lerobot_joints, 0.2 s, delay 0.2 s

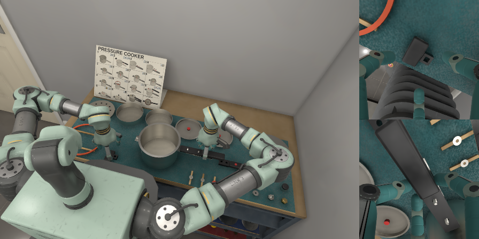R joints 97 53 -104 109 -119 101 82, 456 -290 113, -4 -3 -100, -53 85 0, 28, tips 0 -20 144, 30 15 147, -13 3 144. L joints 84 39 -93 133 -133 108 30, 355 143 84, 0 0 -100, 86 -50 0, 77, tips 0 46 147, 40 -24 147, -40 -23 146. Torso joints 304. Base. Camera -120 -245 976, 64 10 -76, 24 -97 7
{"right_j1.pos": 97.4, "right_j2.pos": 53.4, "right_j3.pos": -103.6, "right_j4.pos": 109.5, "right_j5.pos": -118.7, "right_j6.pos": 101.0, "right_j7.pos": 82.4, "right_grip.pos": 20, "right_thumb_x.pos": 0.0, "right_thumb_y.pos": -19.7, "right_thumb_z.pos": 144.1, "right_index_x.pos": 30.2, "right_index_y.pos": 14.8, "right_index_z.pos": 146.9, "right_middle_x.pos": -13.0, "right_middle_y.pos": 3.4, "right_middle_z.pos": 144.1, "left_j1.pos": 83.5, "left_j2.pos": 38.9, "left_j3.pos": -92.6, "left_j4.pos": 132.8, "left_j5.pos": -132.6, "left_j6.pos": 107.5, "left_j7.pos": 29.6, "left_grip.pos": 54, "left_thumb_x.pos": 0.0, "left_thumb_y.pos": 46.2, "left_thumb_z.pos": 147.0, "left_index_x.pos": 40.2, "left_index_y.pos": -23.5, "left_index_z.pos": 146.7, "left_middle_x.pos": -40.1, "left_middle_y.pos": -23.1, "left_middle_z.pos": 146.5, "t1.pos": 303.8, "forward.pos": 0.0, "left.pos": 0.0, "turn_left.pos": 0.0}

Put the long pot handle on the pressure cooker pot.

{"right_j1.pos": 97.4, "right_j2.pos": 53.5, "right_j3.pos": -103.6, "right_j4.pos": 109.5, "right_j5.pos": -118.7, "right_j6.pos": 101.0, "right_j7.pos": 82.4, "right_grip.pos": 26, "right_thumb_x.pos": 0.0, "right_thumb_y.pos": -24.9, "right_thumb_z.pos": 144.3, "right_index_x.pos": 34.2, "right_index_y.pos": 17.1, "right_index_z.pos": 146.7, "right_middle_x.pos": -17.3, "right_middle_y.pos": 5.8, "right_middle_z.pos": 144.2, "left_j1.pos": 83.5, "left_j2.pos": 38.9, "left_j3.pos": -92.6, "left_j4.pos": 132.8, "left_j5.pos": -132.6, "left_j6.pos": 107.5, "left_j7.pos": 29.6, "left_grip.pos": 31, "left_thumb_x.pos": 0.0, "left_thumb_y.pos": 34.9, "left_thumb_z.pos": 145.0, "left_index_x.pos": 28.5, "left_index_y.pos": -16.6, "left_index_z.pos": 144.6, "left_middle_x.pos": -28.6, "left_middle_y.pos": -16.3, "left_middle_z.pos": 144.4, "t1.pos": 303.8, "forward.pos": 0.0, "left.pos": 0.0, "turn_left.pos": 0.0}
